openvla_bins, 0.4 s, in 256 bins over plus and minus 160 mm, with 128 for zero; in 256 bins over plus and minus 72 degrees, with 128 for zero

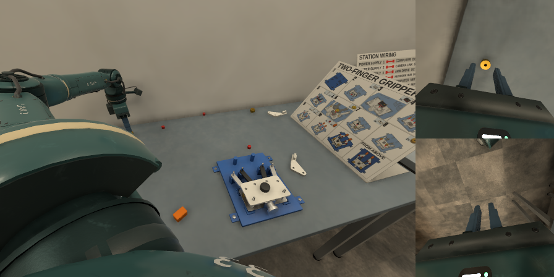R 459 324 102, 0 77 64, -26 -62 74, 18. L -346 -53 732, 0 77 64, 48 56 -67, 40. Base. Head 46 40. Camera 483, 0 -76 -65

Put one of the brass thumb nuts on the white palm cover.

128 128 128 128 128 128 41 128 133 133 128 128 128 93 128 128 128 128 128
